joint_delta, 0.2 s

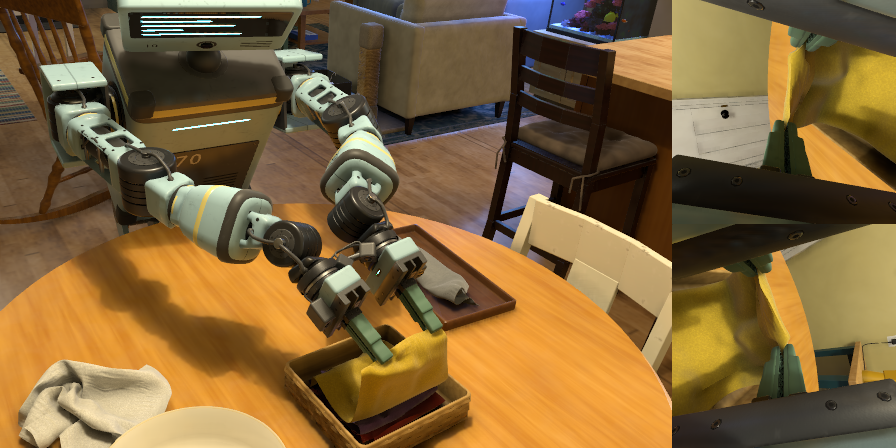R joints 121 -3 -88 27 59 -30 -47, 869 -23 132, 85 23 -47, 50 -7 87, 2. L joints 131 -4 -118 35 60 -44 -24, 856 73 143, 86 12 -49, -50 6 -86, 3. Torso joints 294. Base. Camera 1450 -469 717, -75 47 -47, 51 86 5

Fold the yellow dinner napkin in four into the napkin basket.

R527539465582563430492501 L534520490564571454499497 T499 B500500500
